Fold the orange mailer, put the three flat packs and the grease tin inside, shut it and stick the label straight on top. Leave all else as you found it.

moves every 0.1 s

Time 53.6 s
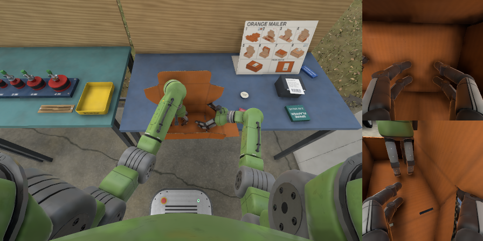C560 R526674359420548535532485594086t518452647i518554647m482553647r482449646e553626266 L492680353500600501400500497046t519531647i518469646m482470647r482531646e463625282 E500560

R521496508502491490500t500509500i500501500m500500499r500512500
R530498509498484488500i500502500m500501500r500505500 Lm500499500
R533502506494481486500t500494500i500496500m500496500r500503500
R532503501493483484500t500502500i500481500m500481500r500515498 Lt499499500
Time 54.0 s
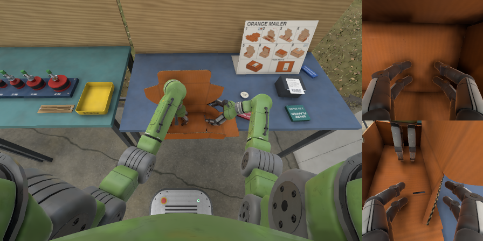C560 R538675361423562515508486599081t518455647i518552647m482551646r482459647e559621279 L492680352500600501400500497046t519531647i518470646m482470646r482531646e462625281 E500560

R527502489495490480500t500498500i500496500m500495500r500502500 Lr500499500
R520501478498498476500t500501500i500496500m500496500
R507499475498501474500t500503500i500496500m500498500 Lr500498501
R495496479496500475500t500510499i500484499m500484499r500510499 Lm500498501
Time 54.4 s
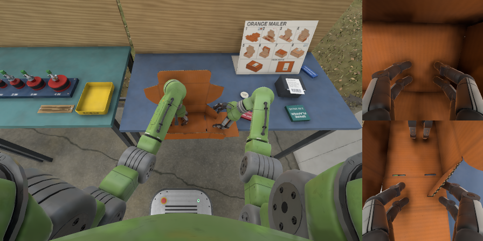C560 R545675353448585509500490599070t518459647i518544647m482542647r482462647e556619275 L492680353500600501400500497045t518531646i518470646m482470646r482531646e462625282 E500560

R484496485495499477500t500518497i500472495m500472495r500529493
R476496489495499479500t500499500i500498500m500501500r500497500 Li500500502r500498501
R468497494497500484500i500507501
R464497499500500490500i500515502r500482503
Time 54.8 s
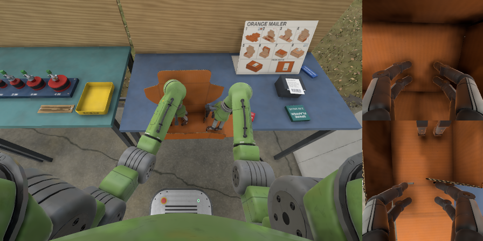C560 R535674349473596504498495600059t518461647i518536647m482536646r482465646e549617270 L492680353501600501400501497044t518530647i518470647m482469647r482531647e462625281 E500560

R466499504503500496500i500511500
R472501507506501499500i500507500 Lt501500500i500499501m500499500
R481502508507501500500
R492502507505500500500
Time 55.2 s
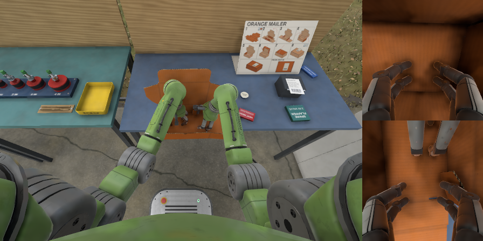C560 R525674351476596512499487599068t518460647i518543647m482539646r482461647e546619268 L492680353501600501400501497044t519530647i518470647m482469647r482531647e462625281 E500560

R510500498499499500500i500501500 Lr500497500
R528498488493499499500 Li500499501
R538499488492500496500i500499500 Lt500501500
R542501494494500492500e506498507 Li500499501
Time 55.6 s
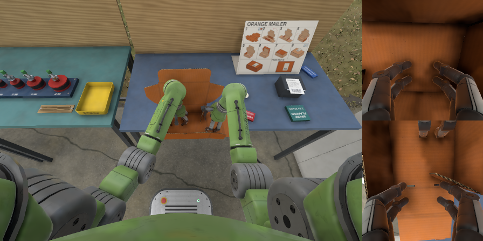C560 R537674348479598505498495600068t518460647i518543647m482540646r482460647e547617268 L492680353501600501400501497044t519530646i518470647m482469647r482531646e462625281 E500560

R543502499495500490500i500497500e505500509
R543503500495500488500e505500510 Lm500500499e500503498
R542504499495500488500
R538506496496500488500 Lm500501500
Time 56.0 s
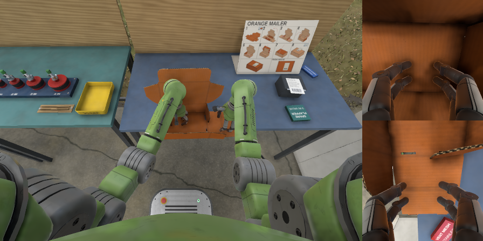C560 R556675347495600498498502600065t518460647i518541647m482540646r482461647e550617272 L492679352501600501400501497045t519530646i518470646m482469646r482531646e462625281 E500560

R526506483497500489500i500499500
R513505469497500492500 Li500498501r500496501
R503505461497500494500 Lt499501501
R497505461497500495500
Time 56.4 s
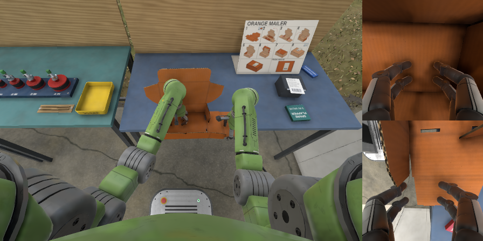C560 R561677334506600494498506600065t518460647i518540647m482540646r482460647e549618263 L492679353500600501400500497045t518530647i518469646m482469647r482531647e462625282 E500560

R483505475498500500500
R472505494499500506500
R478503517500500508500
R489501533502500508500 Lt500502500
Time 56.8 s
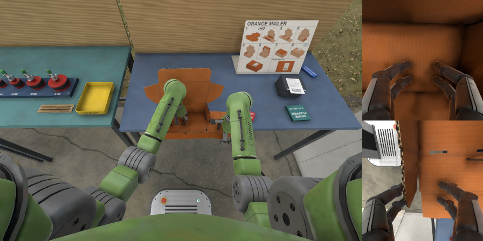C560 R552678334499600494497506600065t518460647i518540647m482540646r482460647e548618260 L492679353500600501400500497045t518530647i518469646m482470647r482530647e463625282 E500560

R491499540504500509500
R487499537505500509500
R478499531505500508500
R469498523503500507500 Lr500497500
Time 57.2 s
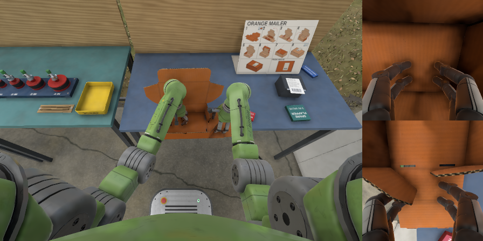C560 R545678348487599500497500600065t518459647i518540647m482540646r482460647e548617271 L492679353500600501400500497046t518531647i518469646m482470647r482531647e462625281 E500560

R463497512502501505500t500502500e493502507 Le499502498
R461495502500501503500
R463493494496500504500 Li500499502
R469493490492499506500
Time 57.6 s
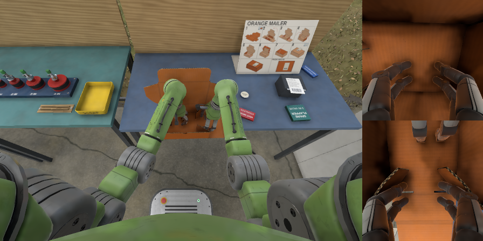C560 R529675348481598497497503600063t518461647i518540647m482540646r482460647e546616274 L492679353500600501400500497046t518531647i518470646m482470647r482531647e462624281 E500560

R479496489491499506500t501500500
R489498491492499504500
R496500495
R499500498498500501500t500499499i500500499
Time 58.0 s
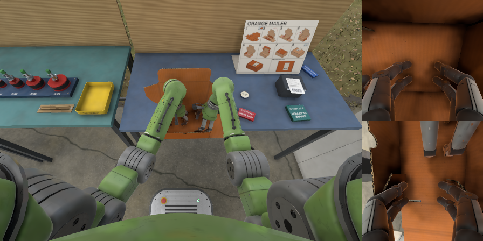C560 R525674345476596488496512599063t519461647i518540647m482540646r482460647e545613276 L492679353501600501400501497046t518531647i518470647m482470647r482531647e462624281 E500560

hold
Lt501500500
R503500501t500496500i500503500m500503500r500497500
R521497505502498504500t500490500i500510500m500508500r500492500
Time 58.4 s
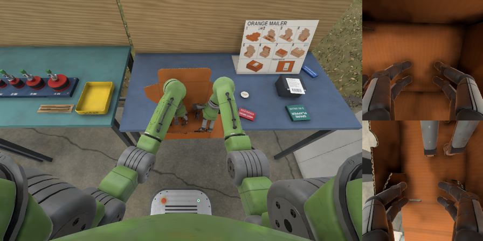C560 R526674345475596487495512599066t519459646i518540646m482541646r482459647e545613276 L492679353501600501400501497046t519531647i518469647m482470647r482531647e463624281 E500560

R541493509504496508500t500483500i500518500m500513500r500487500
R550491510506495509500t499479499i500523499m500516500r500484500 Lt500499501
R550492508508493509500t499476498i500518500m500518500r500482500
R545494499514487512500t500484500i500515500m500518500r500482500
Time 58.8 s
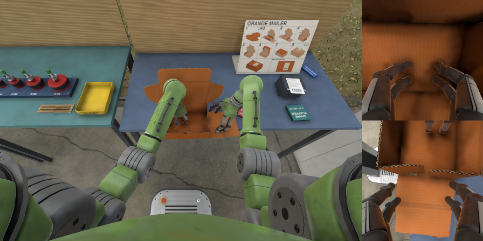C560 R546670349462592495485499599117t518432645i518565646m482561647r482439647e552613277 L492679353501600501400501497046t519531647i518470647m482470647r482530647e462624281 E500560

R541496490520481514500t500492502i500512501m500516500r500484500 Lt499499500i500498501
R539498485524479515500i500507500r500490499
R538499485525478515500t500497500
R537502485525478514500t500498500
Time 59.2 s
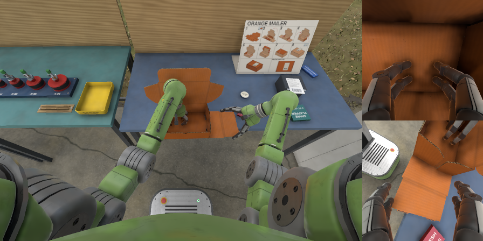C560 R563669343441580511460460582126t518426647i518574646m482574647r482426646e560617270 L492679353501600501400501497045t519531647i518469647m482470647r482530647e463624282 E500560

R537508484525479512500
R536518483525481507500
R534528482524483503500t500501500
R533534482524484500500
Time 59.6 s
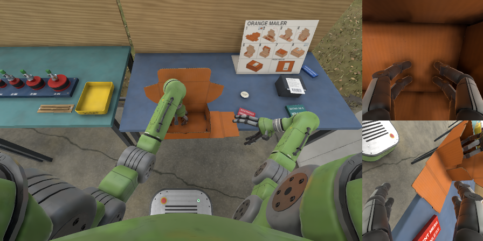C560 R577677336429568520447430549126t518426647i518574646m482574647r482426646e568622269 L492679353500600501400501497045t518531647i518469647m482470647r482530647e462624282 E500560

R533536481523486499500
R527538481520491499500
R519540481515497499500 Lr500498500
R507545481508505499500
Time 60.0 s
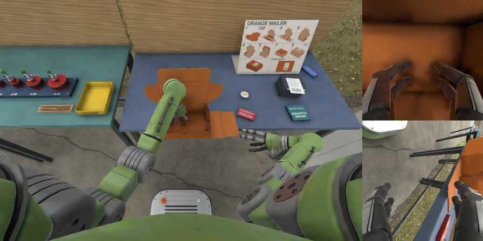C560 R588694328426560531444420522126t518426647i518574646m482574647r482426646e575629267 L492679353500600501400500497045t518531647i518470647m482470647r482530647e462624281 E500560

R496546482503512499500 Li500498501
R485536490500515498500
R476523499499514498500 Lt500499499
R469511506499513498500
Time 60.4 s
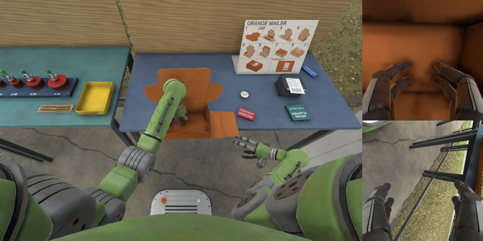C560 R581707325434560545449420532126t518426647i518574646m482574647r482426646e566637259 L492679353500600501400500497045t518530646i518470646m482470647r482531646e462624282 E500560

R467503510499512499500
R478500508499507499500
hold
Lt500501501
